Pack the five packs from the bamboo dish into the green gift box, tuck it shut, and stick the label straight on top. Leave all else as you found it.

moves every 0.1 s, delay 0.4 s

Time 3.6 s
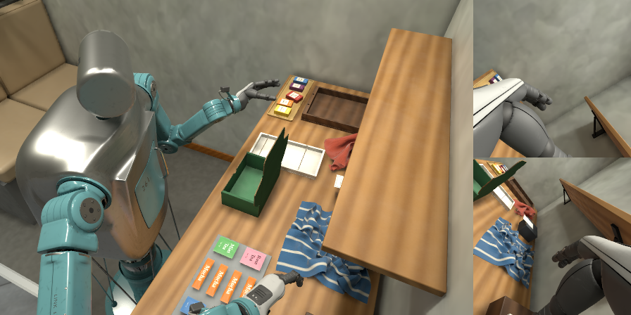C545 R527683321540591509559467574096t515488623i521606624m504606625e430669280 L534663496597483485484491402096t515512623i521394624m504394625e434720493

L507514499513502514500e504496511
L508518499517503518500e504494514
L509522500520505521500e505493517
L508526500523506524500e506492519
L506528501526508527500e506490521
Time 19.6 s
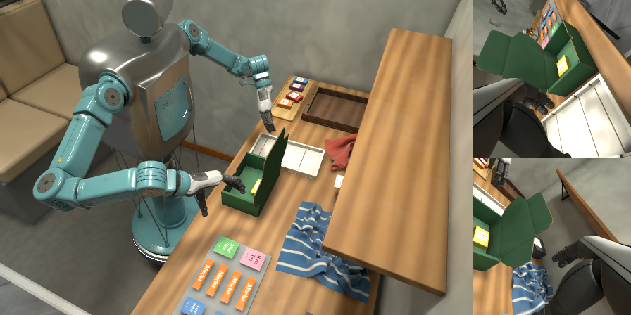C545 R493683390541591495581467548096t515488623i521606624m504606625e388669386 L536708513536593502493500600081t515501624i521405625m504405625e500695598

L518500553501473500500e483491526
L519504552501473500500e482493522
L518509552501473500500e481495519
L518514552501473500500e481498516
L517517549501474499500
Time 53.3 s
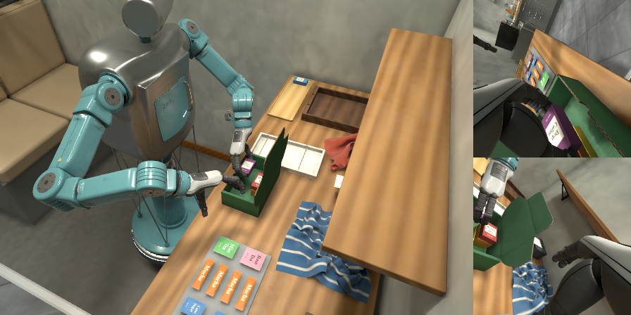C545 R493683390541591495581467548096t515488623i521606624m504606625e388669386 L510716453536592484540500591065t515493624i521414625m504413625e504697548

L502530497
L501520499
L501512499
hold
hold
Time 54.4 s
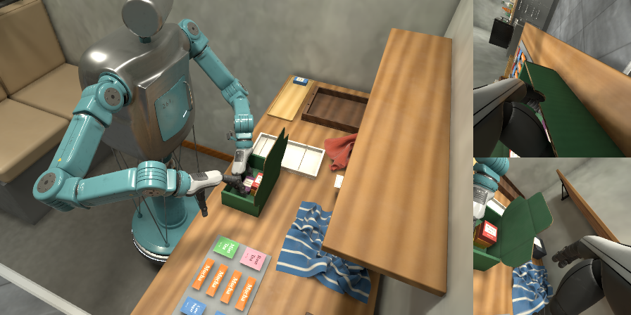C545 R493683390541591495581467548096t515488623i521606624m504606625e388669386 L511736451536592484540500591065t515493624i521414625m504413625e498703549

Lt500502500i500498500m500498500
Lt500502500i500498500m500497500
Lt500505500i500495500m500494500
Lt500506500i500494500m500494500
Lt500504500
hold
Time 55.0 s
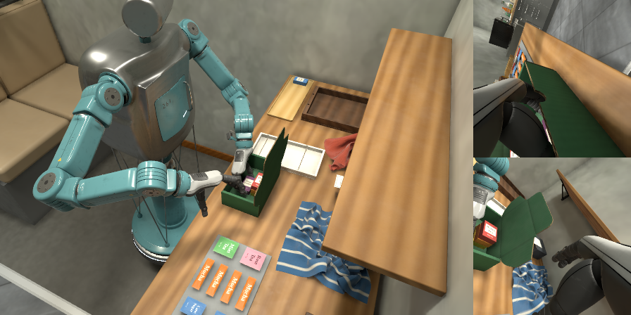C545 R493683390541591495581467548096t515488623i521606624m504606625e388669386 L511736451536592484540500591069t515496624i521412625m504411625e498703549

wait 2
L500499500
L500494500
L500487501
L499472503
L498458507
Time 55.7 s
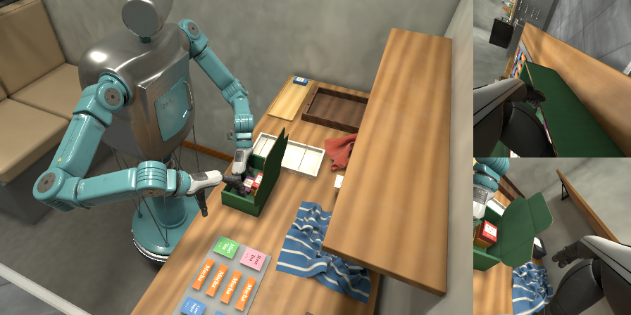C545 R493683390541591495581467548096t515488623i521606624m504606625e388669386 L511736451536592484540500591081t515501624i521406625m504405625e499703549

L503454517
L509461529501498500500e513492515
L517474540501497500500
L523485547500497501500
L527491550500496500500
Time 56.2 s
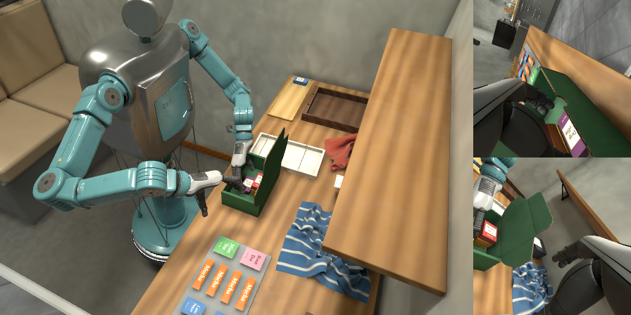C545 R493683390541591495581467548096t515488623i521606624m504606625e388669386 L511722453536592483541501591081t515501624i521405625m504405625e503699550

L526493550501496500500
L525493550501495500500
L525494551500493500500
L525495551500491500500
L523496551501489500500
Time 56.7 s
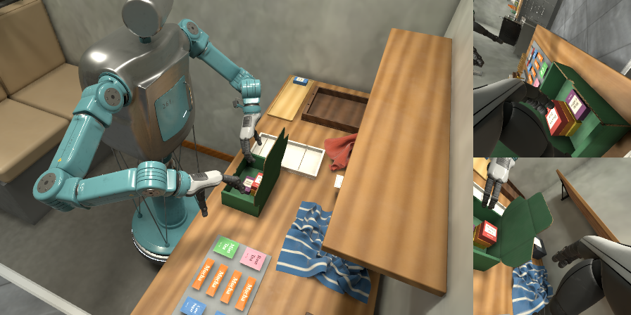C545 R493683390541591495581467548096t515488623i521606624m504606625e388669386 L521711475537592486535500594081t515501624i521405625m504405625e508697570

L522497551501487500500
L522498552500485500500
L521498552500484500500
L521498552501483500500e483487541
L521499552501483500500e481485538
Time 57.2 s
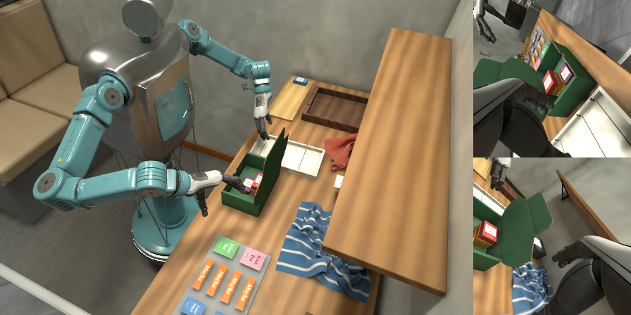C545 R493683390541591495581467548096t515488623i521606624m504606625e388669386 L533708502539592492521500598081t515501624i521405625m504405625e505692594

L522499552500483500500
L521499552500484500500
L521499553501484500500
L522499553501483500500
L522498552500483500500e481471526
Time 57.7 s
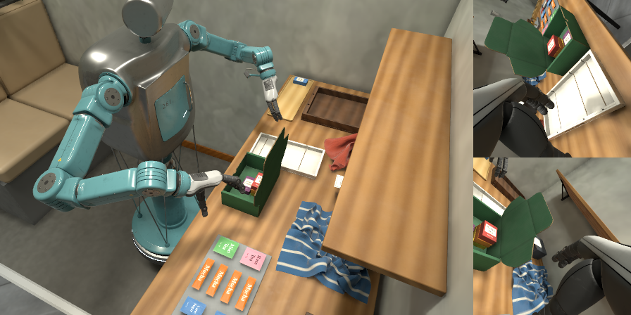C545 R493683390541591495581467548096t515488623i521606624m504606625e388669386 L544708530539592503491500600081t515501624i521405625m504405625e495684616

L521499552500483499500e481477521
L521499552501483500500e482490514
L521499552501483500500
L522498553501483500500
L522499553501483500500
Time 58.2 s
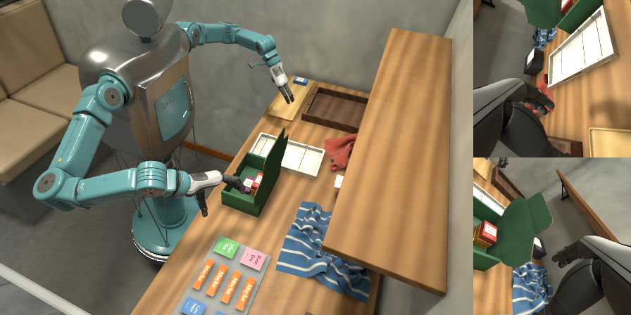C545 R493683390541591495581467548096t515488623i521606624m504606625e388669386 L555707558537592514462500593081t515501624i521405625m504405625e485670631

L522499553501483499500
L521502553501483499500
L521505552500483500500
L521510551500483500500
L522514550501483500500
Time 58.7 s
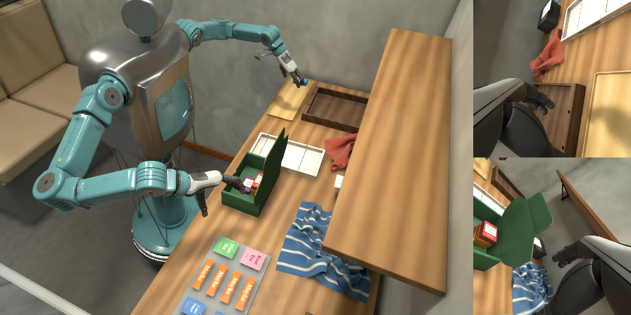C545 R493683390541591495581467548096t515488623i521606624m504606625e388668386 L565706586531592525436500577081t515501624i521405625m504405625e478673633

L521518549501483500500
L520518546501484499500
L515516535501488499500
L510511523501492499500
L505505511
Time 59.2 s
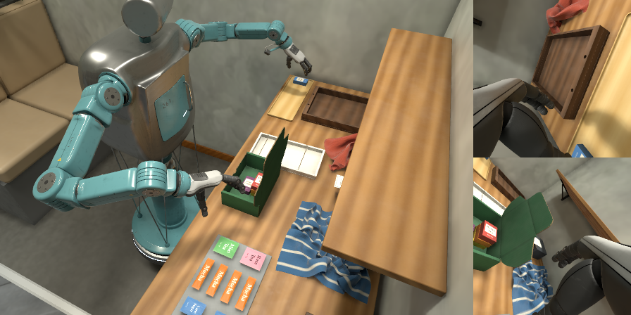C545 R493683390541591495581467548096t515488623i521606624m504606625e388668386 L575711614521592533416500555081t515501624i521405625m504405625e478674632

hold
L500500500500500500500
hold
hold
L501506500
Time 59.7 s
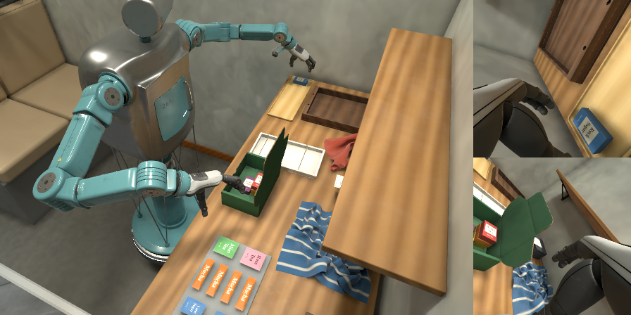C545 R493683390541591495581467548096t515488623i521606624m504606625e388668386 L581717628516591537409500540081t515501624i521405625m504405625e481674631

L503513499
L504526499
L506534498
L504535499
L503530499
L501521500
L500513500
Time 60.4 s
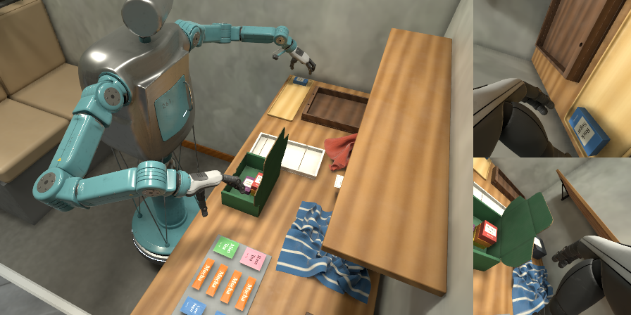C545 R493683390541591495581467548096t515488623i521606624m504606625e388668386 L582724627516592537409500540081t515501624i521405625m504405625e482678629

hold
hold
L500500500
hold
hold
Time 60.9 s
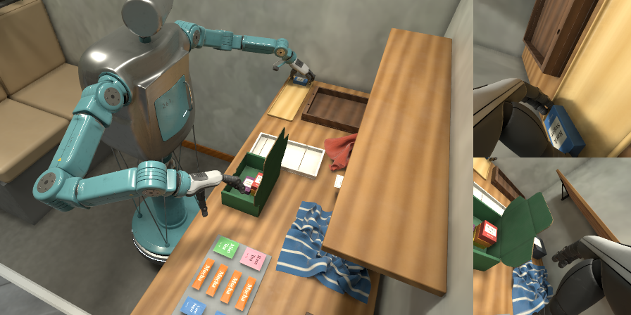C545 R493683390541591495581467548096t515488623i521606624m504606625e388668386 L583736627516592537409500540081t515501624i521405625m504405625e483682626

Lt500495500i500505500m500505500
hold
Lt500495500i500505500m500505500
Lt500495500i500505500m500505500
Lt500495500i500505500m500505500
Lt500495500i500505500m500505500
Lt500499500i500501500m501500500
Lt500495500i500503500m500501500
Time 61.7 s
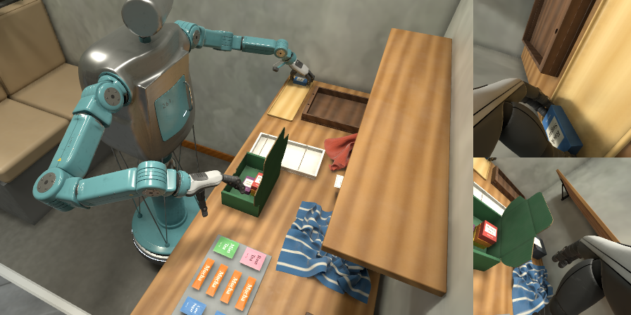C545 R493683390541591495581467548096t515488623i521606624m504606625e388668386 L583736627516591537409500540071t515497624i521411625m504410625e483682626

Lt500490500i500505500m500502500
Lt500488500i500507500m500503500
L500497500
L500492500t500488500i500508500m500505500
L500482499
L499471498
L495464490500504500500
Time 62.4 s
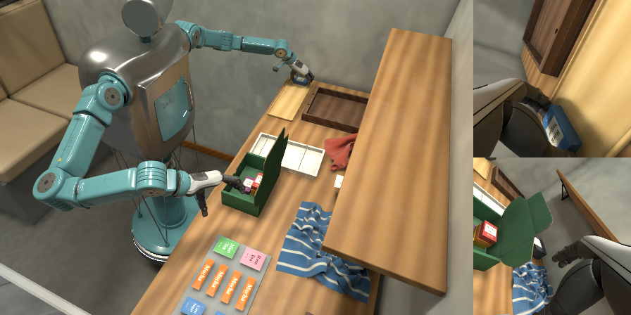C545 R493683390541591495581467548096t515488623i521606624m504606625e388668386 L583736627516591537409500540066t515493624i521413625m504413625e483682626

L490462477500509500500
L485464465500513500500
L482467459500515500500
L480472455500516501500
L479477453500517501500
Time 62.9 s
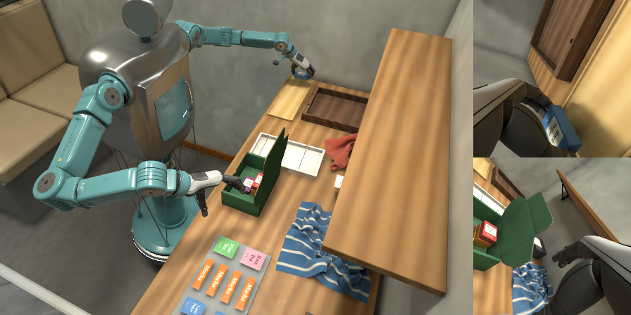C545 R493683390541591495581467548096t515488623i521606624m504606625e388668386 L582723624518591536410500544065t515493624i521414625m504413626e481675630

L479483451499517500500
L478490449499517500500
L477495448500517500500
L478499447500517500500
L478501448499516501500e510487500
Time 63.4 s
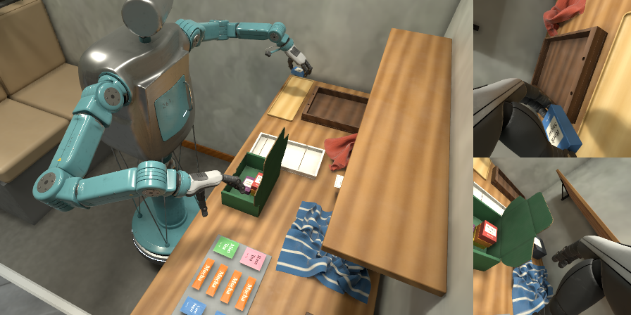C545 R493683390541591495581467548096t515488623i521606624m504606625e388668386 L573708601527591531426500567065t515493624i521414625m504413626e478672633

L478501448499516501500
L477502448499517500500t502489500
L478502448499517500500e517503489
L478502448499516500500
L479501447500516500500
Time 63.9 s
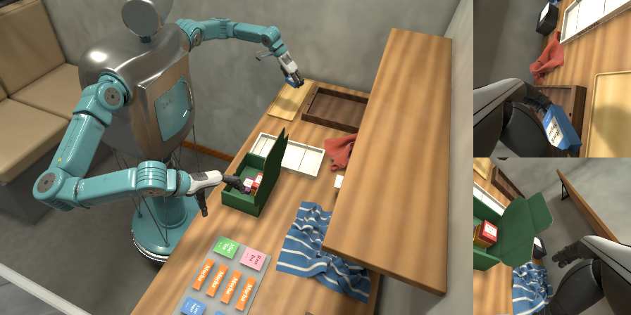C545 R493683390541591495581467548096t515488623i521606624m504606625e388669386 L562706574535591521449500586065t515493624i521414625m504413626e482667633

L478501447500517500500
L478501447500517500500
L478501448499516501500t499488500m500504499
L478501448499516501500
L478501448500516500500
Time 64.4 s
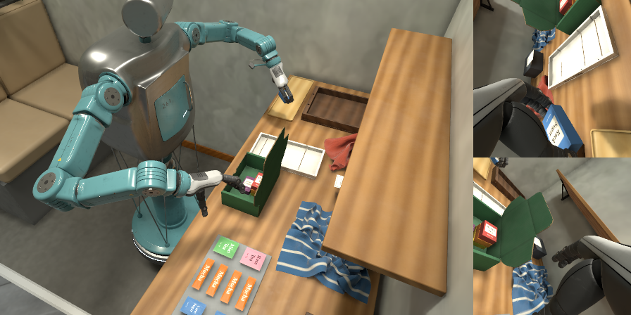C545 R493683390541591494581467548096t515488623i521606624m504606625e388669386 L551707546540591510476500597065t516494624i521414625m504413626e492677623

L478501448500517500500
L478501448499516500500
L478502448499515500500
L478503449500514500500
L477504449500512500500
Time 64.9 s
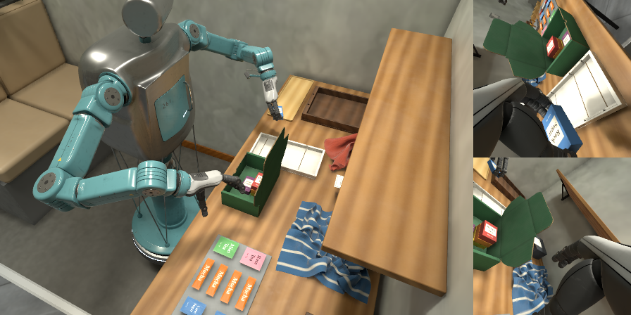C545 R493683390541591494581467548096t515488623i521606624m504606625e388669386 L540708518541591498505499600065t516493625i521414625m504413625e502689603

L476505449499509500500
L475506449499507500500
L474507450500506500500
L473508450500505500500
L474507451499504500500
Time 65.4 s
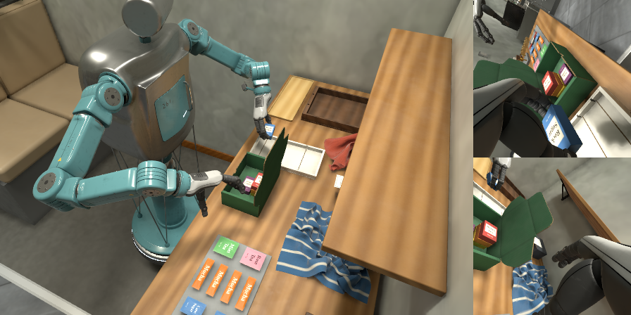C545 R493683390541591494581467548096t515488623i521606624m504606625e388669386 L528710490539591488530500596065t515493625i521414625m504413625e508694580

L475507453499503500500
L479506461499503500500
L485504472
L492502485500501500500
L497501494
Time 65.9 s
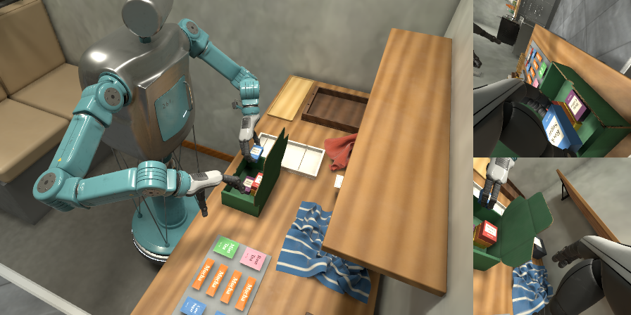C545 R493683390541591494581467548096t515488623i521606624m504606625e388669386 L515713464537591485538500592065t515493625i521414625m504413625e507696556

hold
hold
hold
L500505499
L501512497
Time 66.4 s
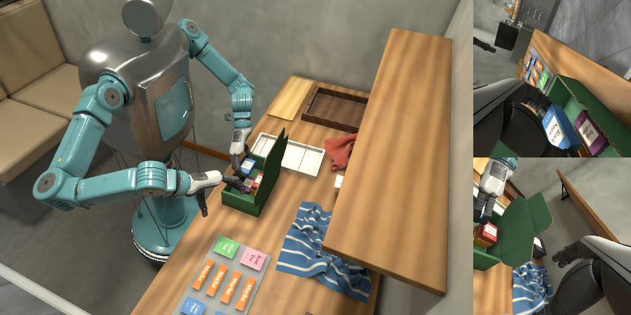C545 R493683390541591495581467548096t515488623i521606624m504606625e388669386 L510715453537591484541500591065t515493625i521414625m504413625e505696548

L502523495
L502530494
L502529495
L502523497
L501515499
L500508500
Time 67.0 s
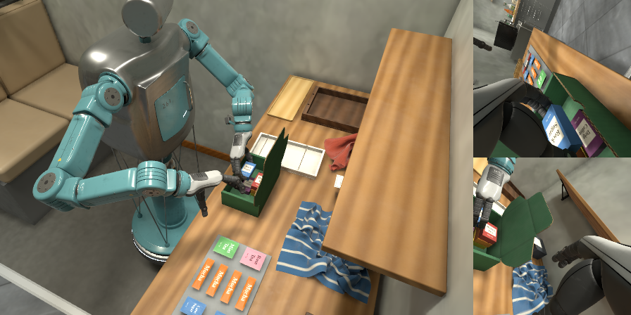C545 R493683390541591495581467548096t515488623i521606624m504606625e388669386 L511722452537591484540500591065t515493625i521414625m504413625e503699549

L500503500
hold
hold
L500500500
hold
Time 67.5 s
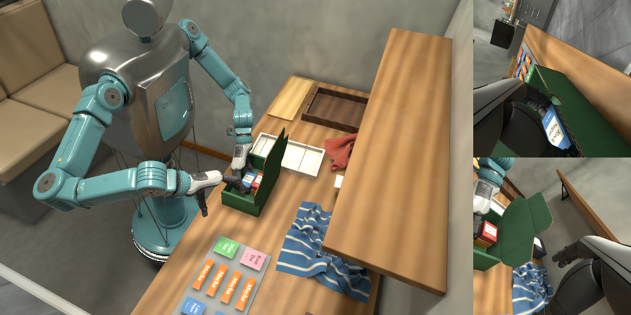C545 R493683390541591495581467548096t515488623i521606624m504606625e388669386 L511731451537591484541500591065t515493625i521414625m504413625e501701549

R500501501500499500500t500505501i500495501m500494500 Lt500494500i500504500m500502500
R501502502499498501500t500511501i500489501m500489500 Lt499500500i500501500m500501500
R503504503498495501500i500488501m500488500 Lt500501500i500499500m500499500
R505507505498492502500t500512500i500488500m500488500 Lt500501500i500498500m500498500
R507510509497488503500t500512500i500489500m500488500 L500498500t500501500i500497500m500497500
R509511513496485503500t500513500i500489500m500488500 L500494500t500502500i500497500m500497500
R510511516495482503500t500503500i500501500m500497500 L499485501t500505500i500495500m500495500
